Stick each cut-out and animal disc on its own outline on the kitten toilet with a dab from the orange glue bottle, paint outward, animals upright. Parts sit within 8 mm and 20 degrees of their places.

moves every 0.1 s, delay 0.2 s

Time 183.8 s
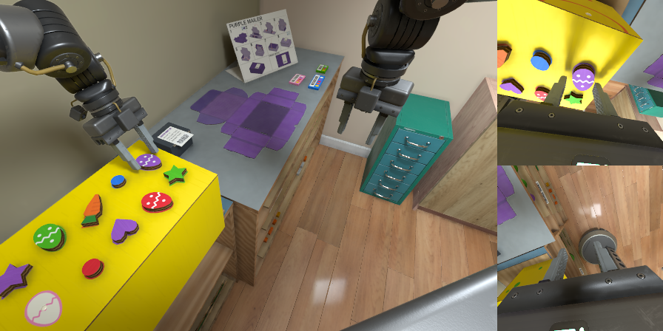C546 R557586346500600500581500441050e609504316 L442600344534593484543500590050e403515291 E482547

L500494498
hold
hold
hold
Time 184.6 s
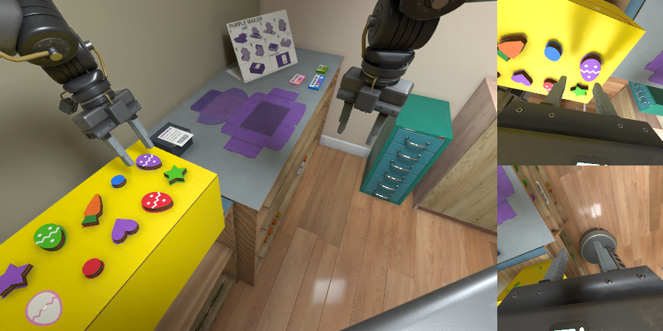C546 R557586346500600500581500441050e610504316 L442596343534593484543500590050e403513289 E482547

B500500520
B500500536
R497499500 L497500499 B500500550
R496499500 B500500561
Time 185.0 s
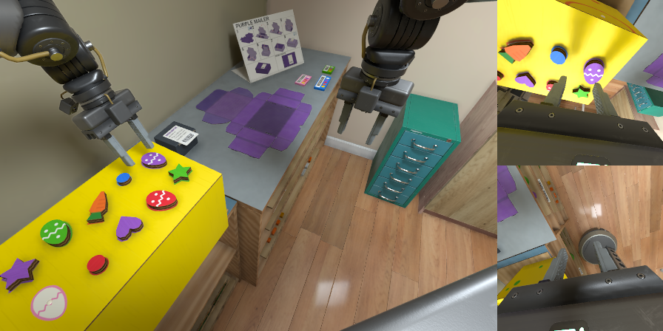C546 R557586346500600500581500441050e609504316 L441596342533593484544500590050e402513289 E482547

L497500499 B500500569
B500500575
B500500576
B500500575
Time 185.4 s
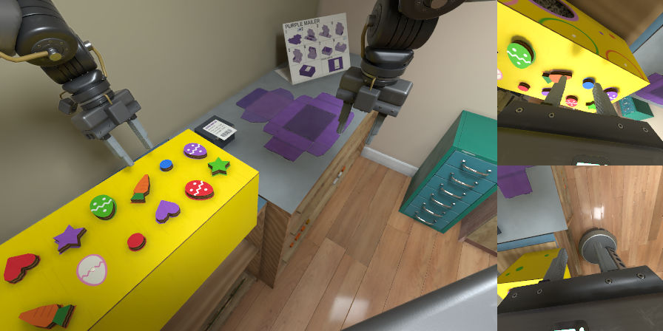C546 R557586346500600500581500441050e609504316 L441596342534593484543500590050e402513289 E482547

B500500569
B500500561
B500500550
B500500537
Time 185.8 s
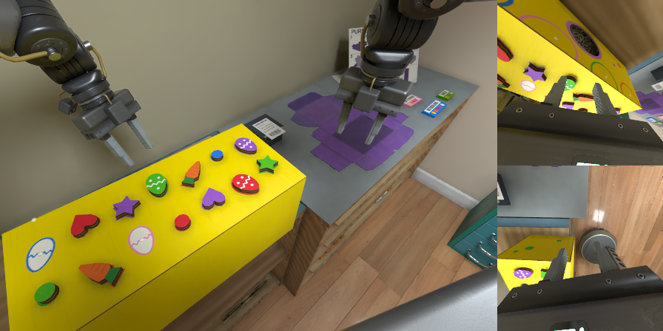C546 R557585346501600500581499441050e610504316 L441596342534593484543500590050e403513289 E482547

B500500523
R502500500 L502500500
R503500499 L503500501
hold
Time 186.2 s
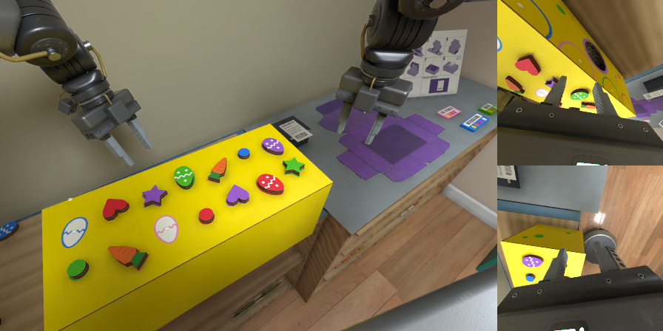C546 R557585347501600500581499441050e609504316 L441596342534593484543500590050e403513289 E482547

R501500500
hold
hold
hold
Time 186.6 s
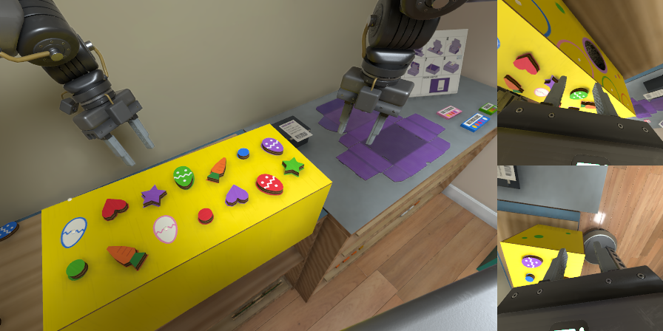C546 R557586346500600500581500441050e609504316 L442596343534593484543500590050e403513289 E482547

hold
hold
L495500499500500501530
L485500499501500502500
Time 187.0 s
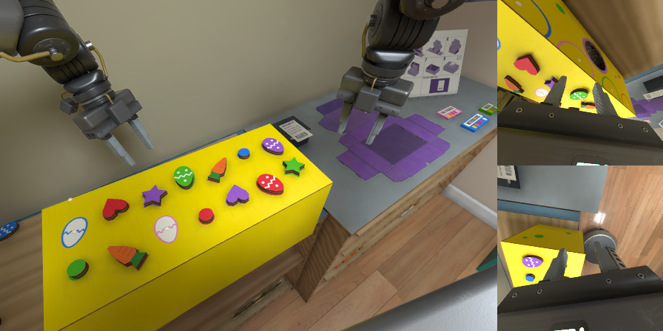C546 R557586346500600500581500441050e609504316 L442596343534593484543500590050e403513289 E482547

L466500497503499506500
L448501496504499509500e481498489
L436501495505499511500e474504488
L430501495505499511500e472506487
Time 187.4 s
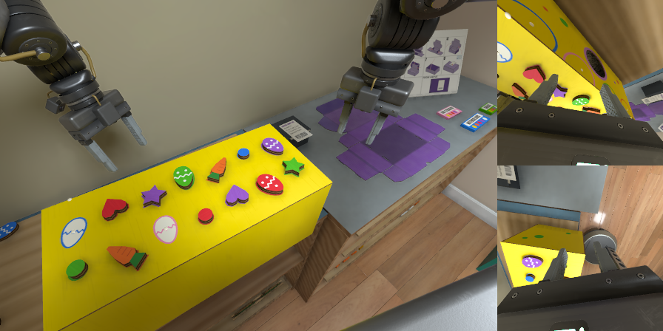C546 R557586346500600500581500441050e609504316 L430596342527595487543500590080e398511286 E482547

L428501494505499512500e474502485
L428503494505499513500
L428511494506499513500e474507486
L427521494506499513500e472514487
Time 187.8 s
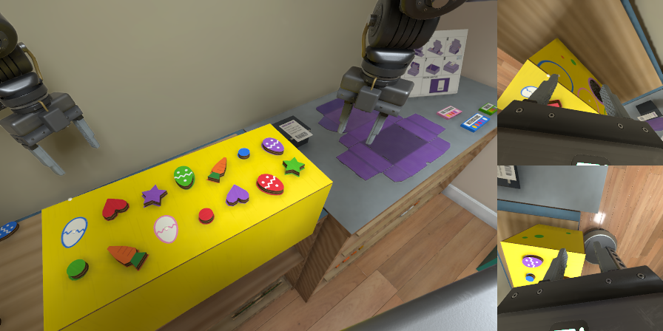C546 R558585346500600500581500441050e610504316 L401597340512599495541500591080e388513281 E482547

L427538494505499513500e468529489
L427551495505499513500e468540491
L428558495505499513500e469547491
L427560495506499513500e471551490
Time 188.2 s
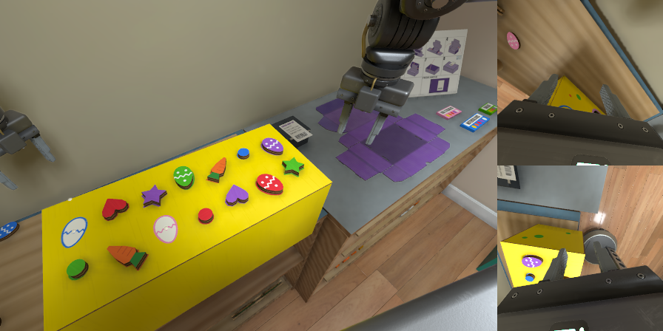C546 R557586346500600500581500441050e609504316 L372610337494600502540500592080e376523276 E482547

L428559495506499513500e476553491
L429559494506498513500
L432556495506499512500e488551494
L438551496505499511500
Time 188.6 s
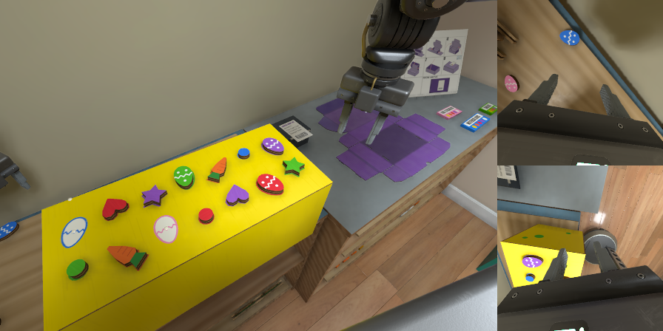C546 R558585346500600500581500441050e610504316 L343634335477597509538501592080e366543273 E482547

L455537497504499509500
L475522498
L491507500502500503500
hold
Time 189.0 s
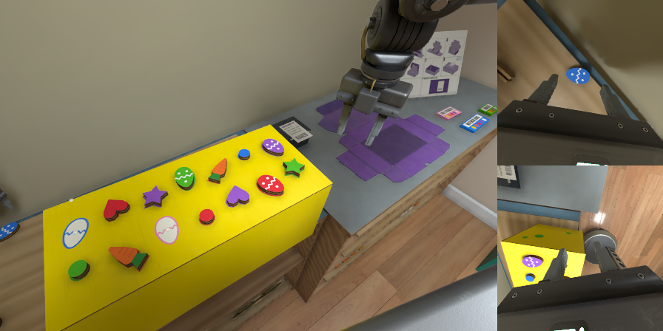C546 R558586346501600500581499441050e610504316 L324650334466593513537501593080e365558272 E482547

L500500501
hold
hold
L499503502500505500500
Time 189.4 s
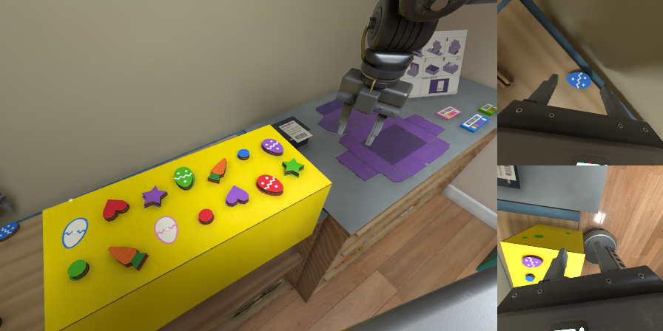C546 R557586346500600500581500441050e609504316 L323651334465593514537500593080e365559272 E482547

L498507503500511500500
L497516502500513500500
L497525501500512500500e498519496
L499530500e501526497
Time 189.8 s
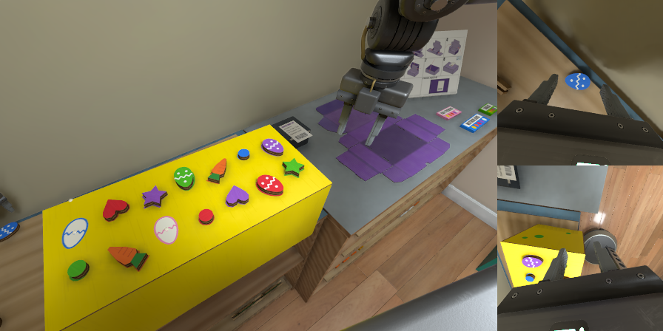C546 R557586346500600500581500441050e609504316 L322654335467593518548500588080e364561271 E482547

L500528500
L500520501
L500512500
hold
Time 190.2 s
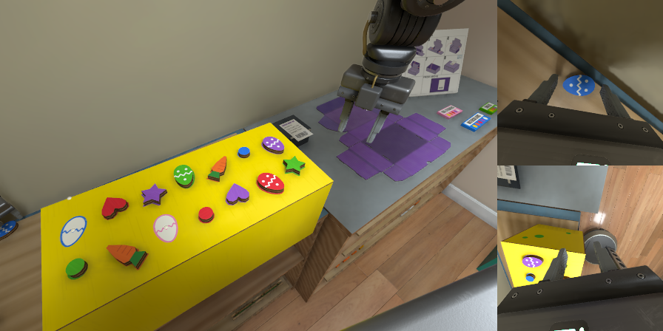C546 R558584346500600500581500441050e610503315 L322663335468593519553501585080e366568271 E482547

hold
L500500500
L500500500500500500477
hold
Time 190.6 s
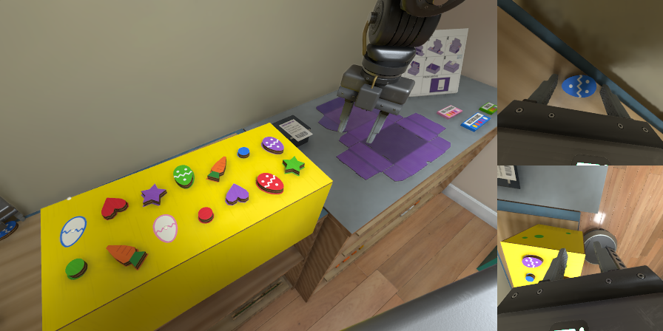C546 R557585346500600500581500441050e609503316 L322665335468593520553500585080e366569272 E482547

hold
hold
hold
L500500500
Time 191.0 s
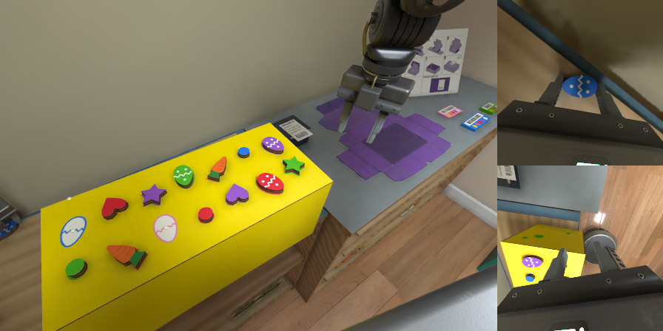C546 R557585346500600500581500441050e609503316 L322665335468593519553500585060e366569272 E482547

L500500500501500500496
hold
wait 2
L500494500
L500485499
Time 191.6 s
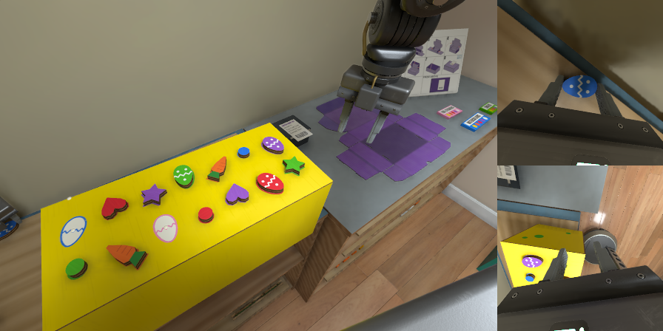C546 R557585346500600500581500441050e609503316 L322665335468593520553500585060e365569271 E482547

L501468499499500499500
L505453498
L519441494500497500500
L536437488500494500500
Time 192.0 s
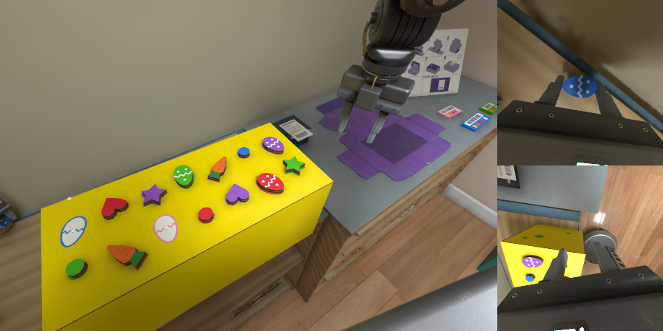C546 R558585346501600500581499441050e610503315 L323653334469593520553500585060e362561268 E482547

L553435483500491500500e490453482
L564436479499489499500e498454489
L570435478499488499500e510444500
L570437478499488500500e522434507
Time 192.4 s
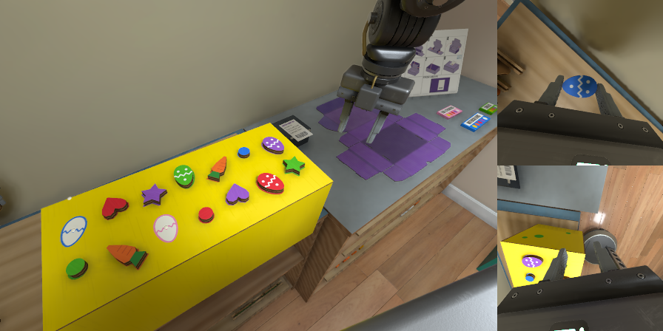C546 R558585346501600500581499441050e610503316 L342628328466593517543499590060e357542261 E482547

L571436477499487500500e534424510
L570439475498487499500e544423510
L570450475498487499500e550431510
L570465475498487500500e551446511
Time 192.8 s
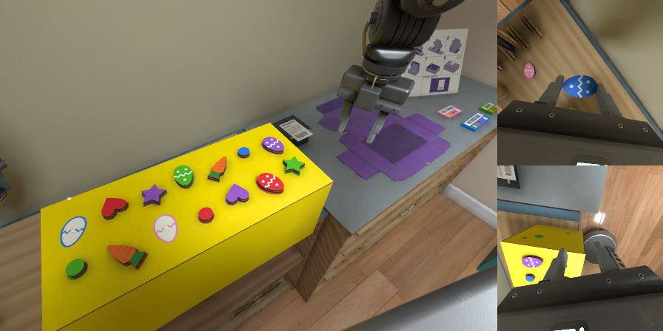C546 R557585346501600500581499441050e609503315 L370602319464593512528499596060e369513263 E482547

L571482475499487500500e550461515
L570493476499487499500e547475519
L567500477499488499500e543485522
L562502480499489499500e540492521
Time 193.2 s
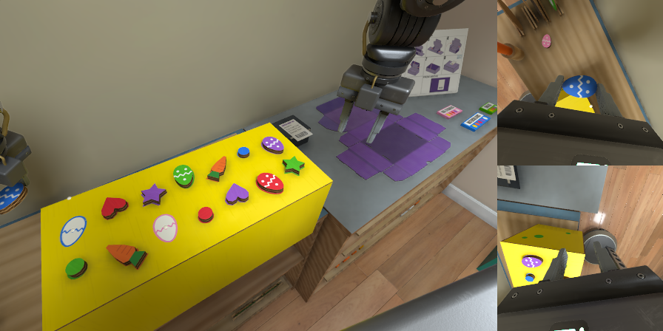C546 R557585346500600500581500441050e609503316 L398592309462592505510499599060e388496268 E482547

L546505485499492499500
L528508491499495499500
L512507495
hold
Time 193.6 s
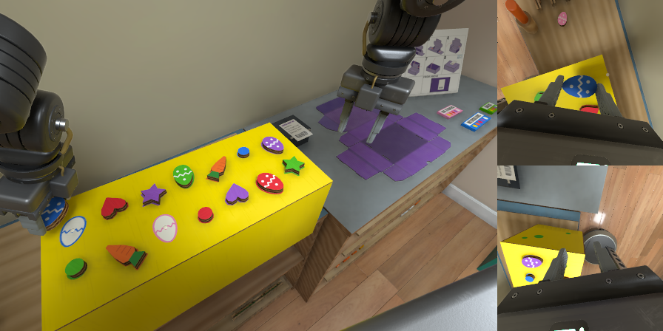C546 R557585346500600500581500441050e609503315 L417593303462593500499500600060e400494275 E482547

hold
hold
hold
L501503501500496500500
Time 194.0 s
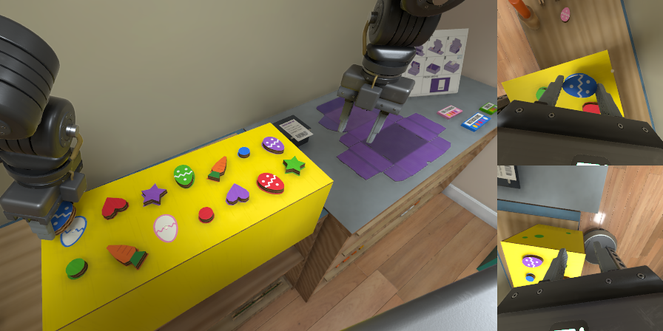C546 R558584346500600500581500441050e610503315 L418595302463593499498500600060e401495276 E482547

L500509502500492500500
L499518501500492500500
L499524500
L499521500500499500500
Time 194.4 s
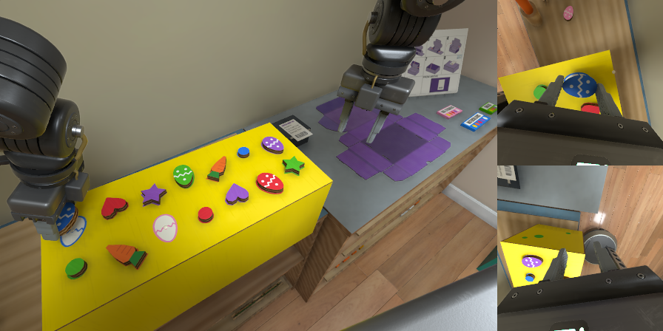C546 R557585346500600500581500441050e609503315 L418598303463593496490500600060e402498279 E482547

L500513500
L500506500
L500502499500500500510
hold
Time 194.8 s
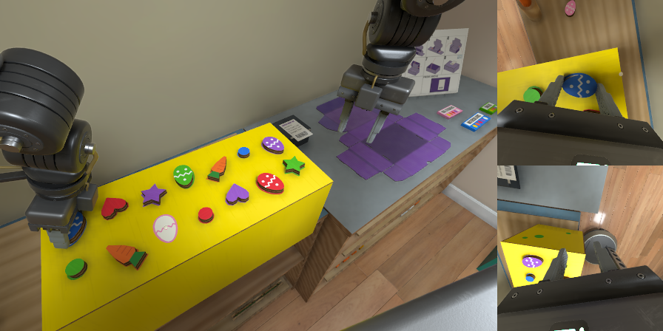C546 R557585346500600500581500441050e609503315 L418604303463593496490500599060e401502282 E482547

L500500500
hold
hold
hold
L498492499500499500500
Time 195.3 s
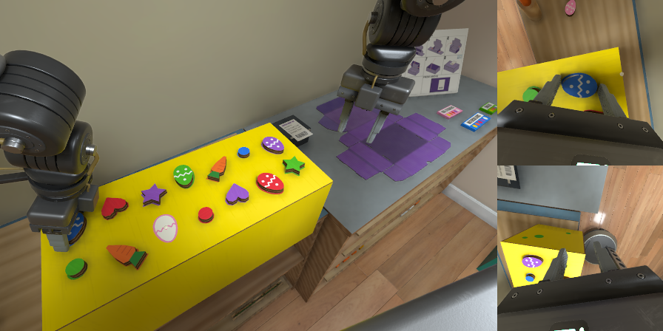C546 R557585346500600500581500441050e609503315 L418605303463593496489500599070e401502282 E482547

L494485497500497499510
L479482490501488497500e476487476
L462488482502479494500e456494466
L445510475503470492500e436513462
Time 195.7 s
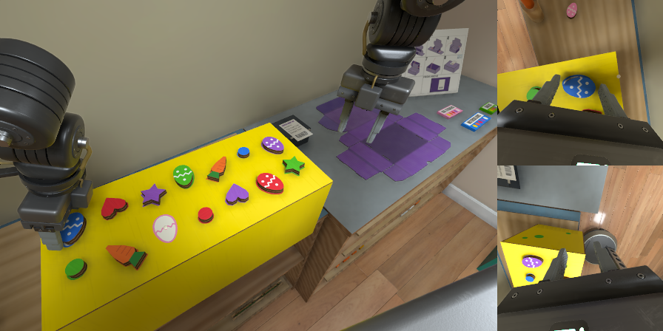C546 R557585346500600500581500441050e609503315 L414600301465593494483500599080e397499277 E482547

L436536471504465490500e425535460
L432556471505463490500e425550456
L432564472507462491500e427563448
L434565472508462493500e435569439
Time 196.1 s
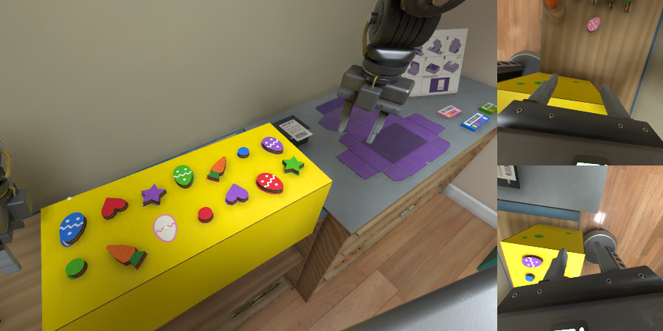C546 R558585346500600500581500441050e610504316 L390611291482598487440500580080e369511261 E482547

L434565472509462494500e446575432
L434564473510463496500e460573430
L438558477510466497500e475561437
L453543483507475499500e487541456
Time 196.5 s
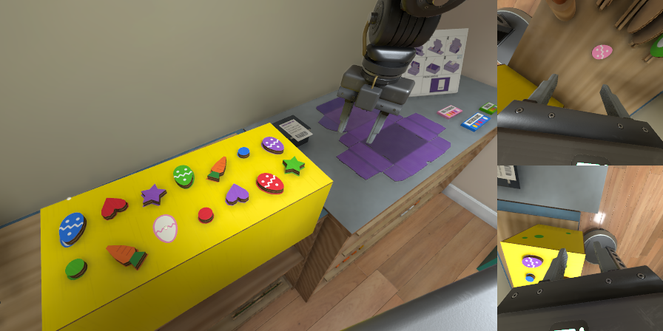C546 R558585346500600500581500441050e610503316 L364638280498600493408501539080e347540235 E482547

L472525491505485500500e494525473
L489508499503494501500e498512488
hold
hold
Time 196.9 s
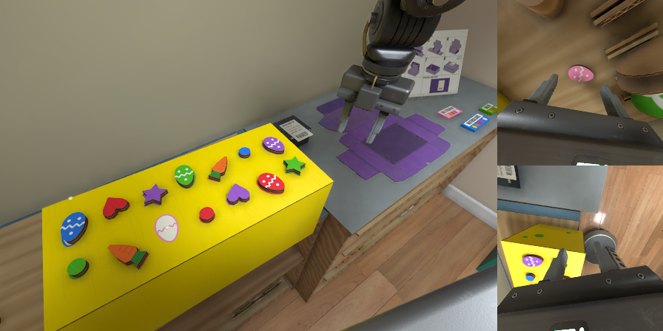C546 R558585346500600500581500441050e610504316 L350651275500600500401500514080e343552222 E482547

L500500501
hold
L500502501
L501504501500498500500
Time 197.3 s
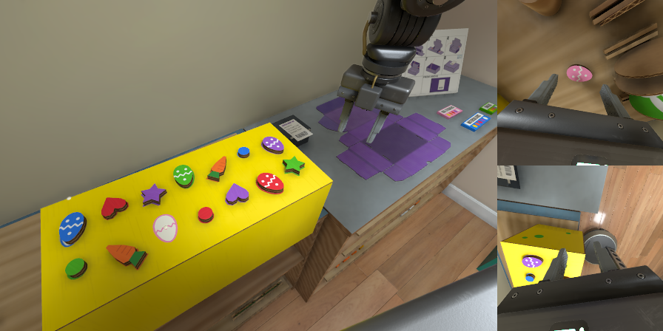C546 R558584346500600500581500441050e610503316 L350650275500600500401500514080e343552222 E482547

L501511501
L500520501500498500500
L500527500
L500530500
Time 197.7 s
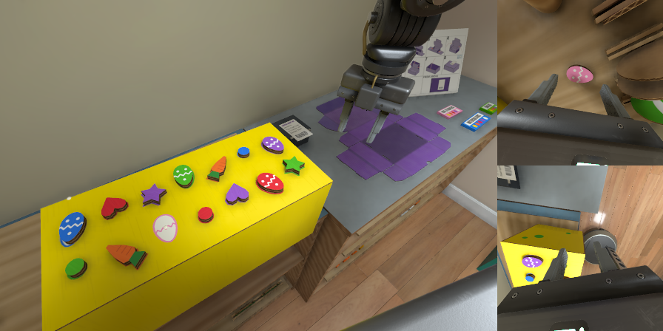C546 R557585346500600500581500441050e609503315 L350655275500600500401500512080e343554223 E482547

L500525500
L500516500
L501507500
hold
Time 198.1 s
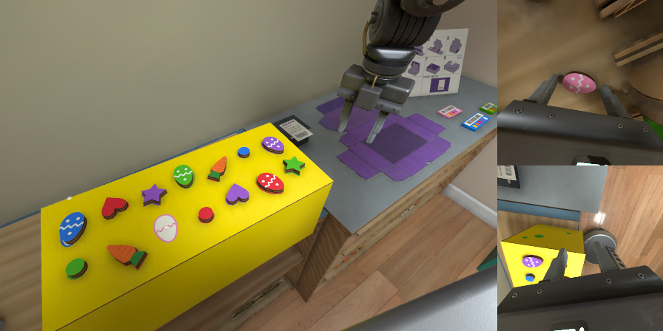C546 R558584346500600500581500441050e610503315 L350665275500600500401500511080e344559227 E482547

hold
L500500500500500500478
hold
hold
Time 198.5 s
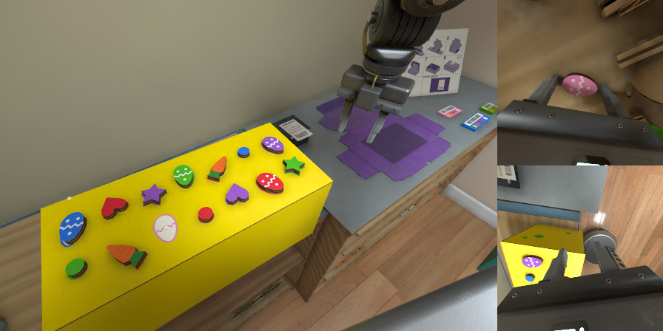C546 R557585346500600500581500441050e609503315 L350665275500600500401500511078e344559227 E482547

hold
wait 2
L499494499500500500496
L499485499
L501468499500501500500e498483490
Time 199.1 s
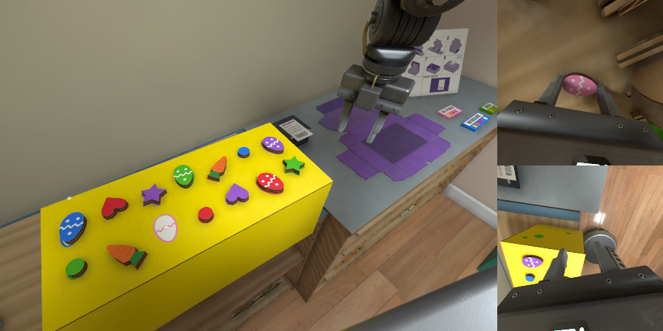C546 R557585346500600500581500441050e609503315 L350665275500600500401500511061e344559226 E482547

L504452501500504500500
L514441504500514500500
L527438507499527500500
L539437510499540500500e503471509
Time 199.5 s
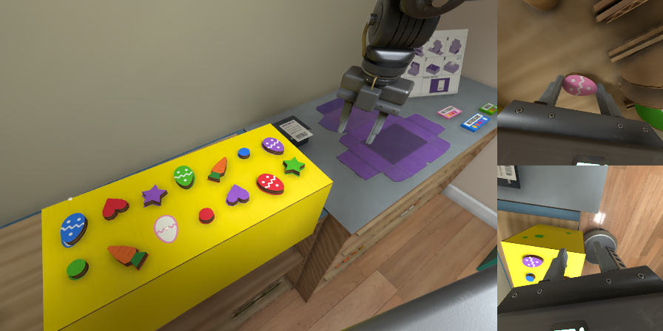C546 R558585346501600500581500441050e610504316 L351651276500600501401500516061e343552222 E482547

L547436512499549500500e507462519
L551435514499553500500e512448525
L552435513499554500500e517443527
L552436513499554499500e522440525
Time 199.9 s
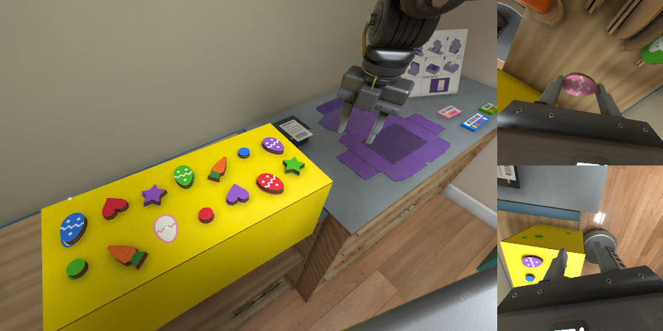C546 R558585346501600500581499441050e610503316 L367625280500600501425499567061e346536227 E482547

L552440512499554499500e525445523
L552452513499554499500e527454526
L552466513499554500500
L552482513500555500500
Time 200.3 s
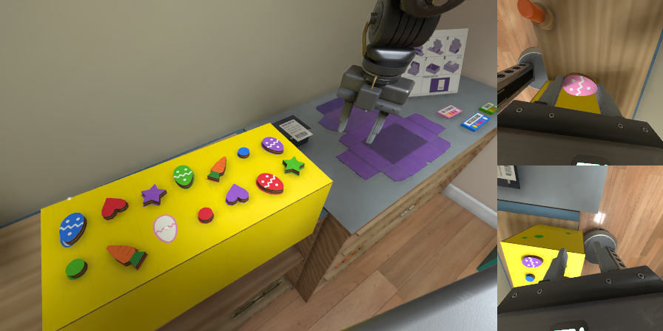C546 R557585346501600500581500441050e609503316 L387600285500600500491500600061e355515237 E482547

L551494514500554499500
L551500513500554499500e529487539
L551500513500553499500e532486538
L552500513500554499500e535488538
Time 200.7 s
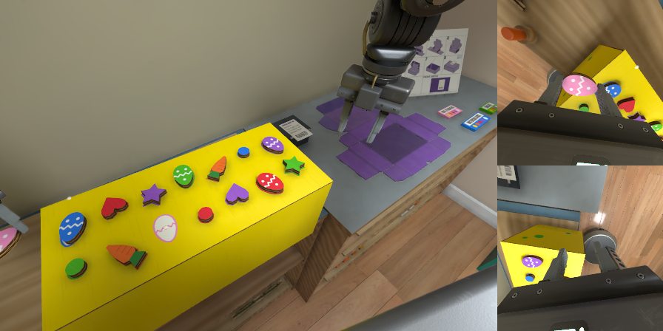C546 R557585346500600500581500441050e609503315 L408593290499600500562500578061e366506252 E482547

L552500513500553499500e536492537
L551500513500553500500e538493536
L551500513500553500500e540493533
L551500513500553499500e540499533
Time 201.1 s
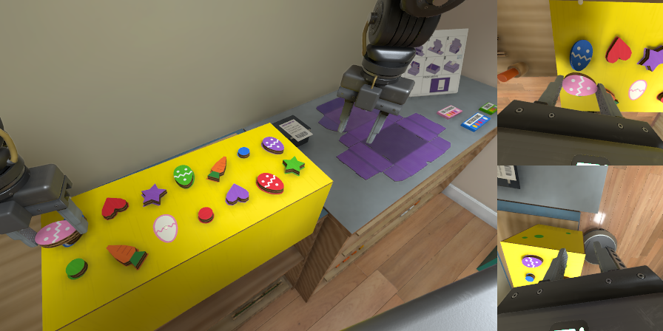C546 R557585346501600500581500441050e609503316 L429594295500600500599500514061e381502267 E482547

L550500513500553499500
L548500513500550499500
L544501511500546500500
L532503508501534500500
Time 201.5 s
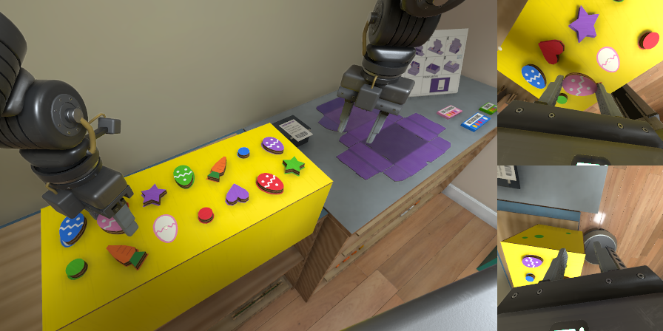C546 R557585346500600500581500441050e609504316 L449594301500600500582500443061e398502280 E482547

L519506504501521499500
L507505502500509499500
hold
hold
